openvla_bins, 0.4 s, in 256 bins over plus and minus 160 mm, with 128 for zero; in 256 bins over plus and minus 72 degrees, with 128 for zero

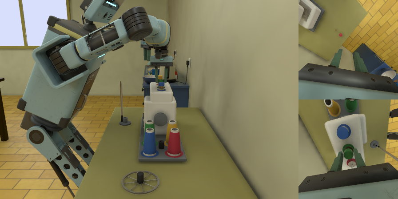R 61 -99 1227, 0 96 27, -100 0 0, 33. L -15 -275 1623, -1 96 27, -45 -25 86, 37. Base. Camera 517, 0 -96 -27

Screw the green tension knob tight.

128 128 127 128 128 128 89 128 128 128 128 128 128 87 128 128 128
